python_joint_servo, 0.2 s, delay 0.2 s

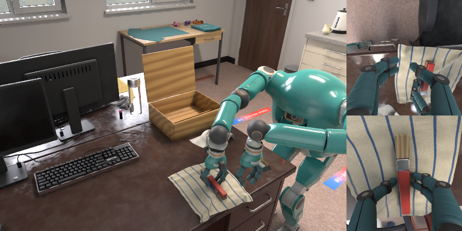R joints 125 12 -87 22 101 -87 -136, 663 25 21, 0 -1 -100, -99 14 0, 32, tips 0 -25 145, 12 24 147, -12 24 147. L joints 124 56 -83 83 -80 87 48, 592 135 78, 1 0 -100, 99 -11 1, 23, tips 0 21 145, 12 -19 147, -12 -19 147. Torso joints 323. Base. Camera 1247 599 810, -48 -72 -51, -83 55 1
right.servo_j([2.181, 0.217, -1.514, 0.387, 1.759, -1.515, -2.372])
right.gripper.move(0.032)
right.move_thumb(0.000, -0.025, 0.145)
right.move_index(0.012, 0.024, 0.147)
right.move_middle(-0.012, 0.024, 0.147)
left.servo_j([2.162, 0.980, -1.451, 1.454, -1.390, 1.519, 0.830])
left.gripper.move(0.023)
left.move_thumb(0.000, 0.021, 0.145)
left.move_index(0.012, -0.019, 0.147)
left.move_middle(-0.012, -0.019, 0.147)
torso.move(0.323)
base.move(0.000, 0.000, 0.000)

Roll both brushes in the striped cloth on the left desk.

right.servo_j([2.200, 0.224, -1.504, 0.392, 1.758, -1.536, -2.371])
right.gripper.move(0.034)
right.move_thumb(0.000, -0.026, 0.145)
right.move_index(0.012, 0.025, 0.147)
right.move_middle(-0.012, 0.025, 0.146)
left.servo_j([2.162, 0.980, -1.451, 1.456, -1.390, 1.518, 0.831])
left.move_thumb(0.000, 0.020, 0.146)
left.move_index(0.012, -0.020, 0.147)
left.move_middle(-0.012, -0.020, 0.147)
